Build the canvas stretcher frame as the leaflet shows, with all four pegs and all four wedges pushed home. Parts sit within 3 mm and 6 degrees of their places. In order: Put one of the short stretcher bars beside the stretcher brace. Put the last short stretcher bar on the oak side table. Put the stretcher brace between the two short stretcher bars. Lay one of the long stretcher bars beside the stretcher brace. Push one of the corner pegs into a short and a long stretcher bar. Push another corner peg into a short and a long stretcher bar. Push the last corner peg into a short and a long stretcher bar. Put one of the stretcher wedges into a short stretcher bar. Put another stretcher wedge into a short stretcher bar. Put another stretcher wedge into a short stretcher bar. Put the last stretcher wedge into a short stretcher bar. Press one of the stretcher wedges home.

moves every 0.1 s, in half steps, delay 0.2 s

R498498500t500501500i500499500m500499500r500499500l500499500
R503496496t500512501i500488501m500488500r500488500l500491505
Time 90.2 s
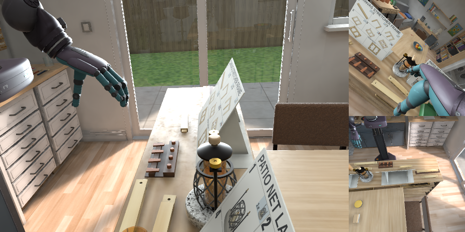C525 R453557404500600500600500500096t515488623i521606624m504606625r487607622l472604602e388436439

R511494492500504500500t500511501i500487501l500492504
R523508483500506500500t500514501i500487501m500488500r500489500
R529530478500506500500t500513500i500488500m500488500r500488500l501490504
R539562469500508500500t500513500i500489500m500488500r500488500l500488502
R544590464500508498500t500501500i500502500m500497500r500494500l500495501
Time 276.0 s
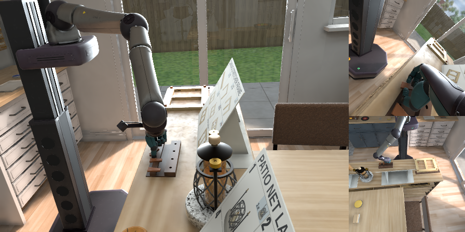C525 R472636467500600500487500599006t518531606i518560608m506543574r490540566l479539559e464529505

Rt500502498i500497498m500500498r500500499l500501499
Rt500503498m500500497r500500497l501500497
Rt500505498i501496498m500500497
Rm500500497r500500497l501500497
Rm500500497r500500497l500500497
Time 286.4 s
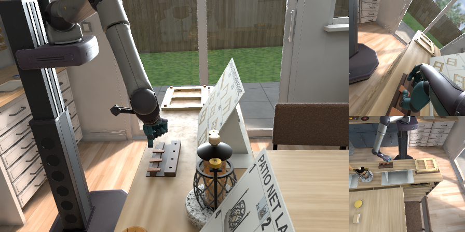C525 R473625467500600500512500599016t517525607i517568607m506543574r490540566l478539559e447502484

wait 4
Ri499501502
Rt501495508i498507510
Rt501482516i497521517
Rt501472516i499528514
Rt500469508i500527505
Rt498480502
Rt497491499i500507498
Rt497497499
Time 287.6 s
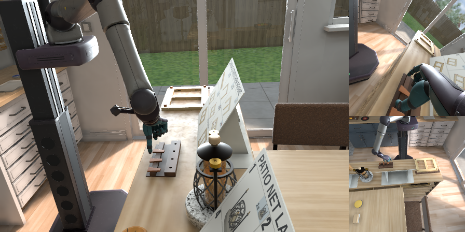C525 R473625467500600500512500599058t518498624i515599625m506543574r490540566l478539559e447502484

Ri500501500
hold
Rt500499500
hold
Rt500516502i500490502
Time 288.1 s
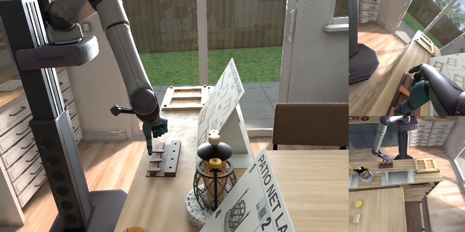C525 R473625467500600500512500599072t515488623i515606623m506543574r490540566l478539559e447502484

Rt500514502i500489502
Rt500513501i500487501
Rt500508499i500489500
Rt500509499i500490499
Rt500510500i500489500
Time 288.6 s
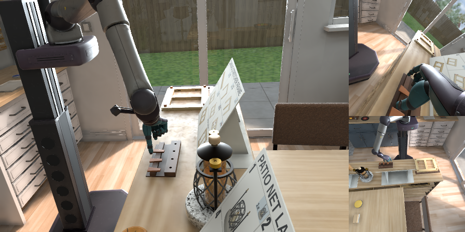C525 R473625467500600500512500599052t515502625i515594626m506543574r490540566l478539559e447502484

Rt500512500i500488500
Rt500511500i500488500
Rt500509500i500488500
Rt500509500i500495500
Rt500503500i500495500
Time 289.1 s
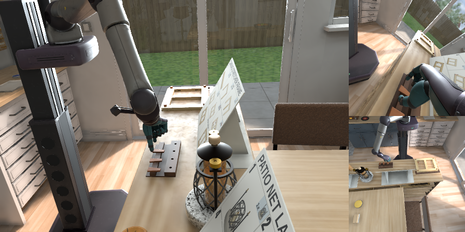C525 R473625467500600500512500599027t515517625i515576625m506543574r490540566l478539559e447502484

Rt500503500i500497500
Ri500496499
Rt501507498i501493498m500500497r500501498l501500498
Rt500502500i500498500m499500500r500501500l501500500
Rt500505499i500496500m500500499r500500499l501500499
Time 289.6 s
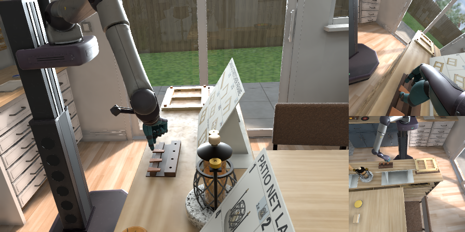C525 R473625467500600500512500599016t515524625i515567625m506543574r490540566l478539559e447502484

Rt500504499i500496499m500500497r500500497l500500498
Rt500499500i500502500m500500501r500500501l500500501
Rt500497501r500500502
Rm500500502r500500502l500500502
Rm500500501r500500501
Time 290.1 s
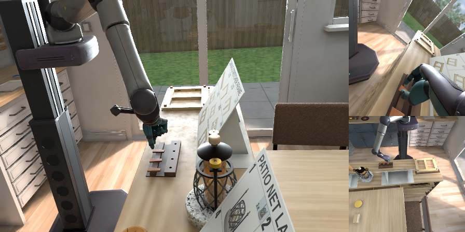C525 R473625467500600500512500599007t515531623i516562624m506543571r490540564l479540557e447502484

R500508502500504498500
R500518502500510498500
R500524502500512498500
R498522502
R497520504
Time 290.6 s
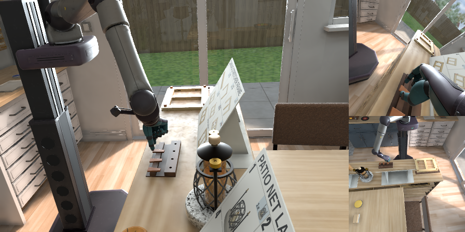C525 R473626467500600500513500599013t515527624i516566625m506543574r490540566l478539559e447503483

R497516504
R498512502
R498508502
R498506502
hold
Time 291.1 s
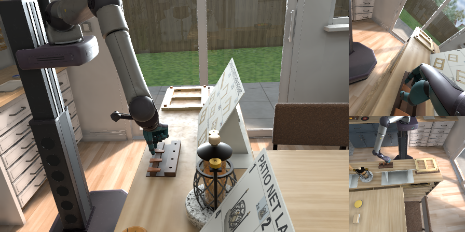C525 R473630467501600500517500599013t515527624i516566625m506543574r490540566l478539559e447507482

hold
hold
Rt500506500i499497501
R498498502498500502500
Rt500506500i500496500
Rt500505500i501493500
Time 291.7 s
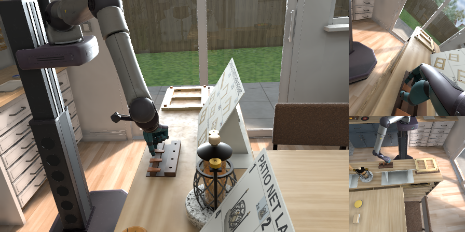C525 R473631467501600500517500599012t515528624i515566625m506543574r490540566l478539559e447508482

Rt500502499i501494499
Rt501507497i502490497m500500498r500500498l501500499
Rt501513495i502487495m500500497r500500497l501500497
Rt502515496m500500497
R498496502m500500497r500500497
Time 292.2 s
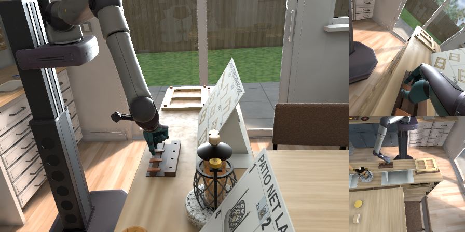C525 R473631467500600499517501599006t515531625i516561626m506543574r490540566l479539559e447507483

R498492502m500500497r500500497l500500498
R498486502i502487496m500500497l500500498
R498480502m500500497r500500497l500501498
R500472502
R500466502m500500497r500501497l500501498
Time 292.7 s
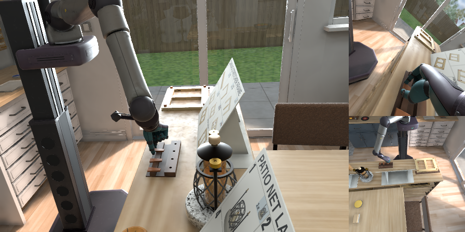C525 R473631467500600499517501599005t515533624i515562625m506544569r490540561l479540555e447506483

R501458508500502500500
R503448519500506500500t502513496m500500497r500501498l500501498
R512444540500516500500e496436516
R523448566500526500500m500501498r500501498l500501498
R531460593500536500500
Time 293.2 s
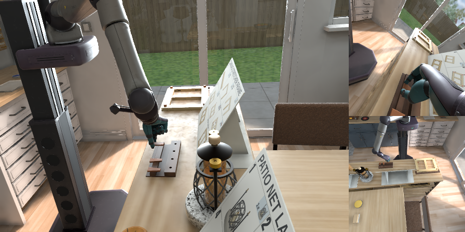C525 R473623468500600499518501598005t515533624i515562626m507544565r490541558l478541552e447500484

R538470613500544498500
R544480626500546498500i502487496m500501499r499502499
R548488630500548498500e505450535
R551492633500548500500e504460531
R551496633500548500500
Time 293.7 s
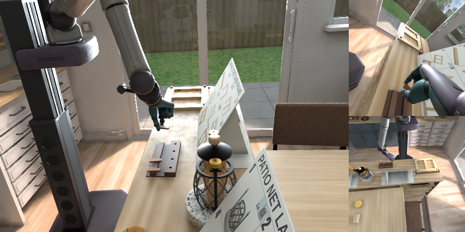C525 R480616486500600499542501591006t515533624i515562626m507545563r490542556l478542551e448485491

R551496633500548498500
R551498635500548498500
R548496626500544498500e492506485
R540496613500538500500e499512490
R534498600502534500500e529502537
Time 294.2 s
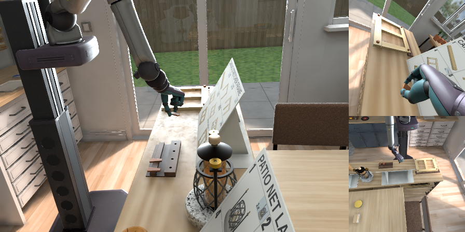C525 R492615514500600499571500571006t515533624i515562626m507545563r490543555l478542550e449479496

R534498598502534500500e563488606
R543498607500538500500e581480665
R549496618498544498500e576480697
R552496625498548498500
R552498627498550498500
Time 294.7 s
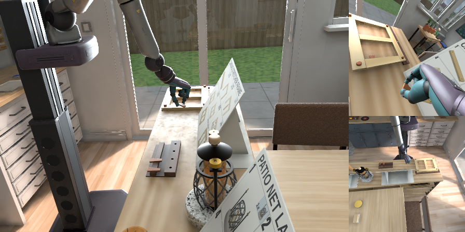C525 R500615536499600500587501550006t516533624i515562626m507545563r490543555l478542550e456479508

R554502627498550498500
R552508627498550498500
R548518624498548498500
R542530611498544498500
R533548592498536498500
